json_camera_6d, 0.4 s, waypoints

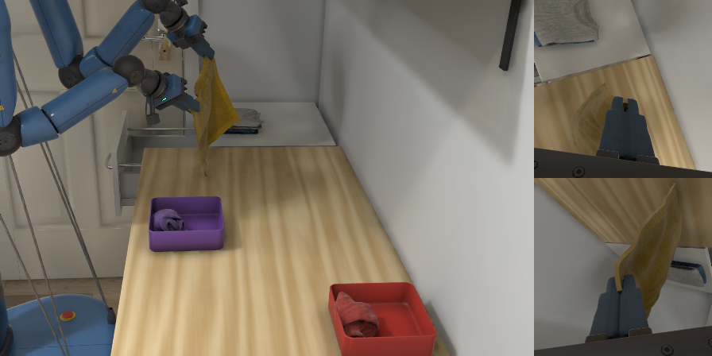R -191 -184 1726, 59 29 75, -80 31 51, 5. L -161 -341 1837, 54 50 68, 83 -15 -54, 3. Base. Camera 1590, 3 -90 -43
{"right": {"position": [-0.191, -0.184, 1.726], "rotation": [0.085, 0.905, -0.417, -0.804, 0.310, 0.508], "gripper": 0.005}, "left": {"position": [-0.161, -0.341, 1.837], "rotation": [0.173, -0.852, 0.494, 0.826, -0.148, -0.544], "gripper": 0.003}, "base": [0.000, 0.000, 0.000]}

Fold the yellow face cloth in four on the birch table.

{"right": {"position": [-0.198, -0.192, 1.704], "rotation": [0.134, 0.834, -0.536, -0.831, 0.390, 0.398], "gripper": 0.000}, "left": {"position": [-0.185, -0.330, 1.841], "rotation": [0.075, -0.758, 0.647, 0.855, -0.285, -0.433], "gripper": 0.000}, "base": [0.000, 0.000, 0.000]}
